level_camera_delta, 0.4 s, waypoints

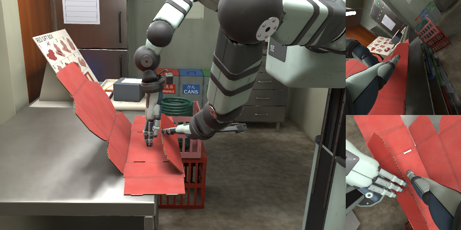R 8 329 908, 74 65 20, -63 76 -16, 24, tips 46 87 62, 22 121 82, 4 127 85, -15 122 82. L 47 379 830, -12 98 19, 50 22 -84, 24, tips 47 -87 62, 23 -121 81, 4 -127 88, -16 -126 77. Base. Camera 1244, 1 31 95, 100 -2 0

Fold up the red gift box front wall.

R501506501501500494504t500500501i500500500m501507492r500499500 L553504502515500508499t500500500i499500499m500498497r495501500 B500500500
